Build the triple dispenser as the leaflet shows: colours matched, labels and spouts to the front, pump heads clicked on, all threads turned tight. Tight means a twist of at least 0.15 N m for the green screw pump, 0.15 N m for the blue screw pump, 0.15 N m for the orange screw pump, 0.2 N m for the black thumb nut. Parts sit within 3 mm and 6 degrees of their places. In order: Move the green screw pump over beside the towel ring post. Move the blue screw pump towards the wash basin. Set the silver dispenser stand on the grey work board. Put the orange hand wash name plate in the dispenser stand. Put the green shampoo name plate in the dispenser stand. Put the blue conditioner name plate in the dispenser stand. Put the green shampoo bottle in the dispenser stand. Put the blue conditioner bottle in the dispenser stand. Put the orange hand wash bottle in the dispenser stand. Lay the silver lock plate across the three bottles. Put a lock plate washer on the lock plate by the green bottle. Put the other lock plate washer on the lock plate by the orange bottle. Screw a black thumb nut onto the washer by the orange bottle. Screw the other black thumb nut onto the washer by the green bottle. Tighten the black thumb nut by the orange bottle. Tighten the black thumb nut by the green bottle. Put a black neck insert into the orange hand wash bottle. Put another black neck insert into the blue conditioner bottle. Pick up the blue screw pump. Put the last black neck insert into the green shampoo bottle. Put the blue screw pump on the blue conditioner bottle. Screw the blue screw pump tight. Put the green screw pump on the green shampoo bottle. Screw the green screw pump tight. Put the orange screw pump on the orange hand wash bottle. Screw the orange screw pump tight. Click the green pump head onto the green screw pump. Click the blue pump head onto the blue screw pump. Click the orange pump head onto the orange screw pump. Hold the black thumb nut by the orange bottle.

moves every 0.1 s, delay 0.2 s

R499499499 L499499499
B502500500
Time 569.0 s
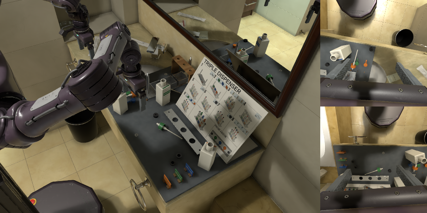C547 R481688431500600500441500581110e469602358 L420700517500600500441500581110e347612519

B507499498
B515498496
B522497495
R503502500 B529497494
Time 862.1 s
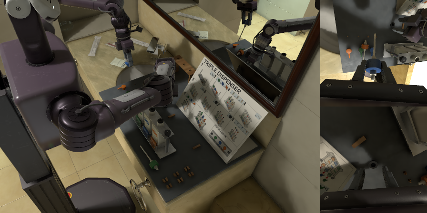C547 R514759496500598521400500500043e503659413 L469715518515596474543470414035e385634533

R499511501
R499505499
hold
hold
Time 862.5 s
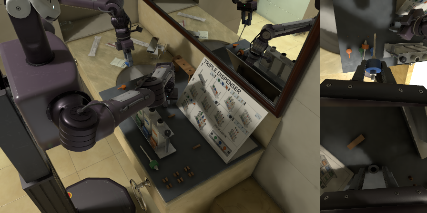C547 R514766497500598521400500500043e497665417 L469715519515595474543470415035e385634533

hold
hold
hold
R500498497
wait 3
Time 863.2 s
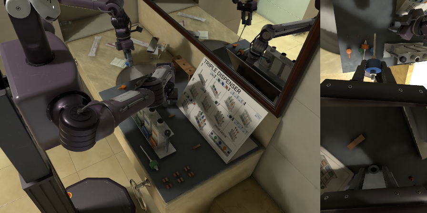C547 R515766497500598521400500500043e496665417 L469715519515595474543470414035e385634533

R498499497500500500460
R498499497500500500460
R499499498500500500460
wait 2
R499498497500500500472
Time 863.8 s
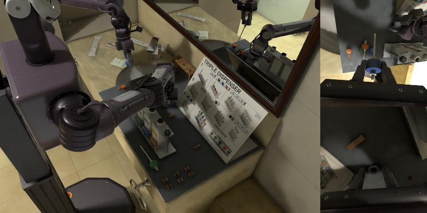C547 R515766497500598521400500500043e496665417 L469715518515595474543470414035e385634533

hold
R500499497
R500494497
R499484497
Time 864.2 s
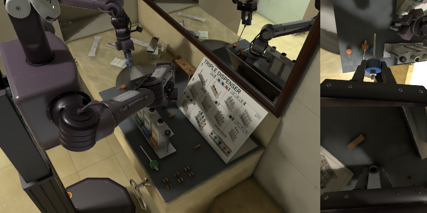C547 R515766497500598520400500500024e496665417 L469715519515595474543470415035e385634533

R498470497
R497458496500499500500
R491453489500495500500e522470486 L499499498
R480456479499490500500e523468478
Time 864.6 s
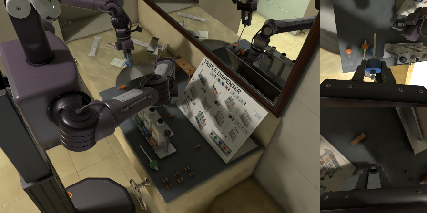C547 R514757497500598521400500500024e501661415 L469715519515595474543470415035e385634533

R473459472499486500500e522472477
R470460469499484501500e519474476
R469461468499483501500e516476476
R469461469500482501500e511476479
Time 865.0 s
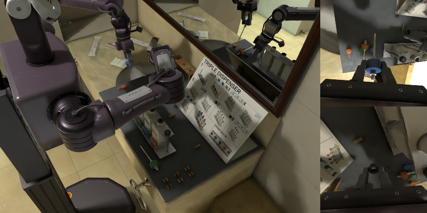C547 R506737488498598520401501484024e512647405 L469715518515595474543470415035e385634533

R471464470500484501500
R473468473500486501500
R479478479500488501500
R485494485499492501500
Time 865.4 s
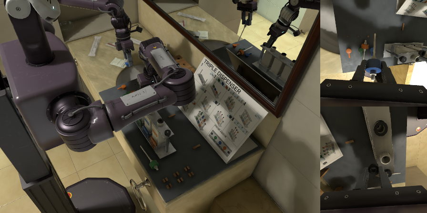C547 R493721475492598520408501460024e518636394 L469715518515595474543470414035e385634533

R491507491499496501500
R496513496500498500500
R499511498
R500505498
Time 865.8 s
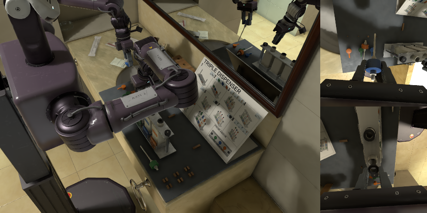C547 R487719470489598518413500451024e519634390 L469715518515595474543470414035e385634533

hold
hold
hold
hold
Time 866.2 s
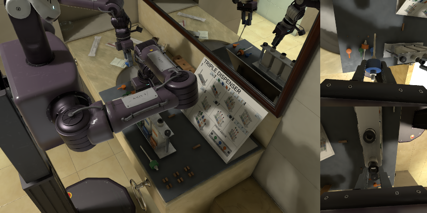C547 R488722470490598518413500450024e520636390 L469715518515595474543470414035e385634533

hold
R500500500
hold
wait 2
R499501499
